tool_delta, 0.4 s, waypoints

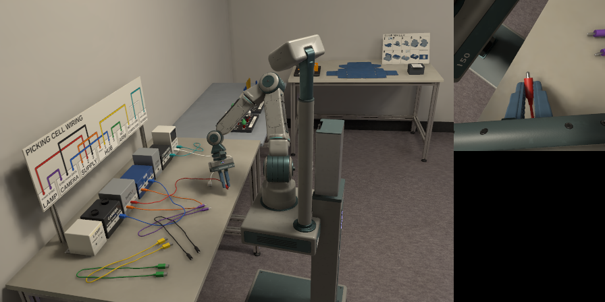R -75 933 1559, 16 90 -42, -94 0 -35, 11. Base. Camera 980, -3 44 90, 100 8 0

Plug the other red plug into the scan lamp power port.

R567580466483501533489 B500500500
